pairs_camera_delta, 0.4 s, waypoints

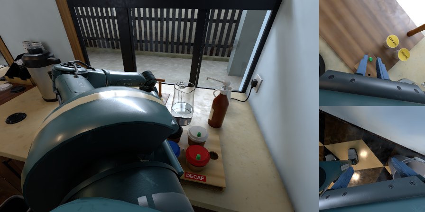R 181 989 229, 1 81 58, 36 54 -76, 110. L -79 -9 822, -14 49 86, 93 -22 28, 25. Base. Head 70 36. Camera 1419, 0 -80 -59

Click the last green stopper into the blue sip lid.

R: position x=+0 y=+0 z=+0 | L: position x=+0 y=+28 z=+19 rotation rx=+0.0 ry=+0.1 rz=-0.1 | base forward=+0 left=+0 turn_left=+0.0
